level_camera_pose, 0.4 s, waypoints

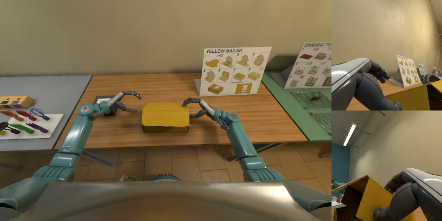R 108 473 336, -94 34 -6, -28 -62 73, 42, tips 16 19 124, 21 75 125, 4 77 126. L -153 454 364, 91 40 -7, -25 41 -88, 58, tips 15 -11 124, 21 -83 125, 4 -84 125. Base. Head 0 55. Camera 593, 0 82 58, 100 0 0
R527618334406534494472438573042t500500500i500500500m500500500 L462614341591540493475541412058t500500500i500500500m500500500 B500500500 E500500

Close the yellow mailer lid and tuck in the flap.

R527619334406534494472438574040t500499500i500499500m500496499 L462611346588548495487515402061t500502500i500498500m500498500
